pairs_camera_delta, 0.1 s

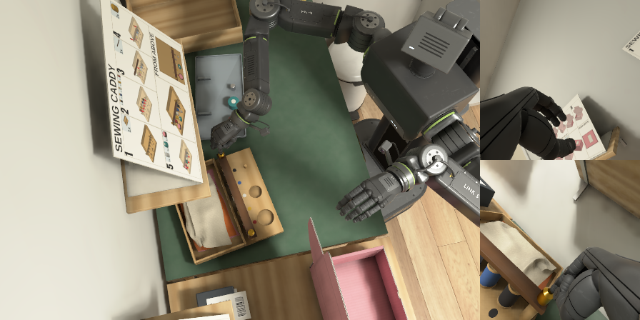R -60 -28 1464, -20 56 80, -84 33 -43, 0, tips 18 37 67, 15 40 105, 5 37 62, -8 34 56, -18 32 50. L 221 100 989, -69 62 38, 49 2 87, 26, tips 13 -20 104, 18 -59 105, 4 -59 105, -11 -60 102, -23 -61 92. Base. Camera 1458, -4 -36 -93

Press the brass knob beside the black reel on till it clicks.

R: position x=+0 y=+1 z=+2 thumb thumb_x=+1 thumb_y=+1 thumb_z=+1 index index_x=+0 index_y=+0 index_z=+0 middle middle_x=+0 middle_y=+0 middle_z=+0 ring ring_x=+0 ring_y=+0 ring_z=+0 little little_x=+0 little_y=+0 little_z=+0 | L: position x=+0 y=+0 z=+0 grip=-1 thumb thumb_x=+0 thumb_y=+0 thumb_z=+0 index index_x=+0 index_y=+0 index_z=+0 middle middle_x=+0 middle_y=+0 middle_z=+0 ring ring_x=+0 ring_y=+1 ring_z=-1 little little_x=+0 little_y=+0 little_z=+0 | base forward=+0 left=+0 turn_left=+0.0
